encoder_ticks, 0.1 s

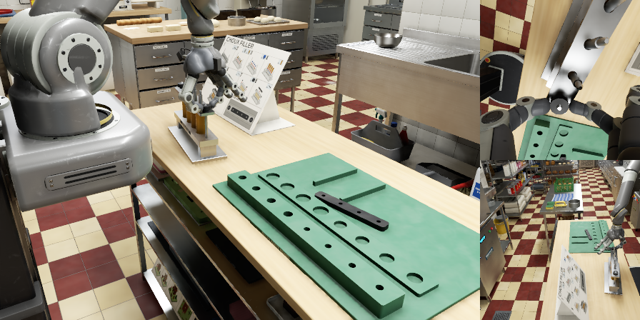R joints -20 38 28 106 -40 49 36, 464 358 998, 2 0 -100, 97 25 2, 28, tips 0 -27 158, 30 119 162, 0 24 160, -30 120 161. Torso joints 868. Base. Camera -19 -650 1375, 46 78 -44, 86 -51 0
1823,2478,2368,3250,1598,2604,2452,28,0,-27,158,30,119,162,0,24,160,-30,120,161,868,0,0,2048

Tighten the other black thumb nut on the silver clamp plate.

1823,2477,2368,3252,1599,2596,2456,23,0,-28,158,30,124,156,0,19,160,-30,125,157,868,0,0,2048
